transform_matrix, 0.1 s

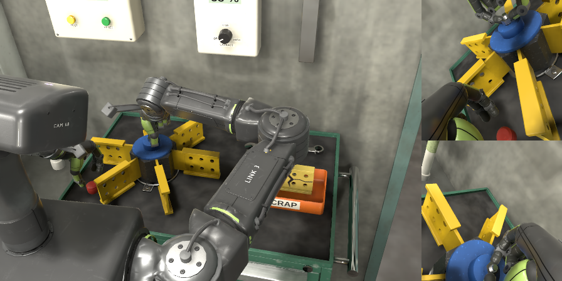R 529 2 1065, 0 0 -100, 90 43 0, 5, tips 18 32 107, 18 61 108, 7 44 64, -10 40 58, -21 41 52. L 433 148 1017, 1 0 -100, -97 23 -1, 43, tips 15 -18 125, 24 -76 125, 6 -76 125, -10 -40 66, -21 -39 59. Base. Camera -324 -349 1762, 77 18 -62, 18 -98 -6
right matrix: -0.426 0.905 0.003 0.529 0.905 0.426 0.003 0.002 0.002 0.004 -1.000 1.065; gripper: 0.005; thumb: 0.018 0.032 0.107; index: 0.018 0.061 0.108; middle: 0.007 0.044 0.064; ring: -0.010 0.040 0.058; little: -0.021 0.041 0.052
left matrix: -0.233 -0.972 0.007 0.433 -0.972 0.233 -0.002 0.148 0.000 -0.008 -1.000 1.017; gripper: 0.043; thumb: 0.015 -0.018 0.125; index: 0.024 -0.076 0.125; middle: 0.006 -0.076 0.125; ring: -0.010 -0.040 0.066; little: -0.021 -0.039 0.059
base: 0.000 0.000 0.000

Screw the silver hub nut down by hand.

right matrix: 0.022 1.000 0.003 0.528 1.000 -0.022 0.001 0.002 0.001 0.003 -1.000 1.066; gripper: 0.004; thumb: 0.018 0.032 0.105; index: 0.018 0.059 0.106; middle: 0.007 0.044 0.066; ring: -0.010 0.041 0.060; little: -0.021 0.041 0.054
left matrix: -0.234 -0.972 0.008 0.433 -0.972 0.234 -0.002 0.148 0.000 -0.008 -1.000 1.017; thumb: 0.015 -0.017 0.124; middle: 0.007 -0.075 0.125
